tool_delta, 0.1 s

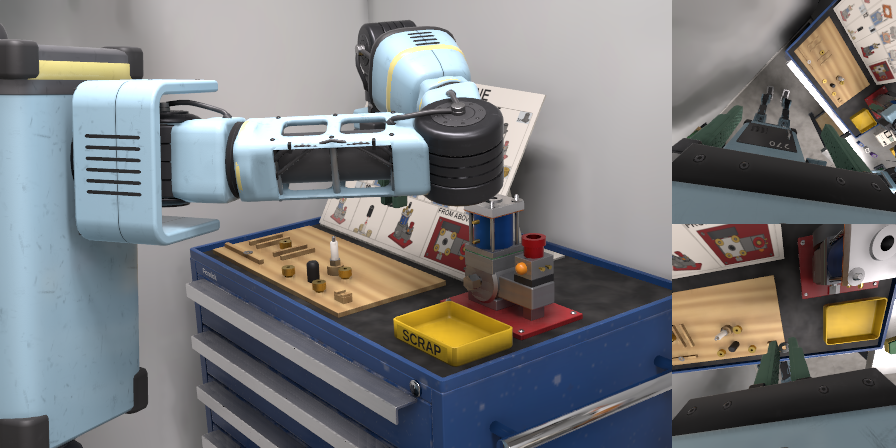R 58 399 1425, -1 100 0, 62 1 -79, 14. L -305 80 1588, 0 100 0, 93 0 -38, 110. Base. Camera 558, -2 29 96, 100 6 0

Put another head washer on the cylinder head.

R521545478500500498492 L500500500
